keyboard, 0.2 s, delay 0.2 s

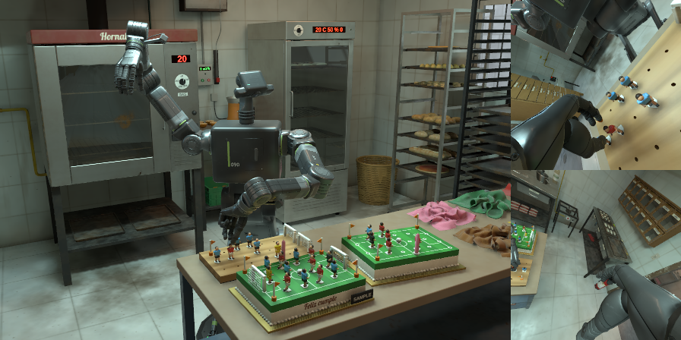R -419 166 1681, 0 100 0, -12 0 -99, 96, tips 15 -12 123, 21 106 124, 4 106 125, -13 107 122, -28 104 102. L -92 653 1509, -31 94 -15, 45 0 -90, 25, tips 15 -27 124, 24 -67 126, 6 -67 125, -10 -40 66, -22 -39 60. Base. Camera 756, 0 26 96, 100 1 0

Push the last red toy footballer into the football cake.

L> d1
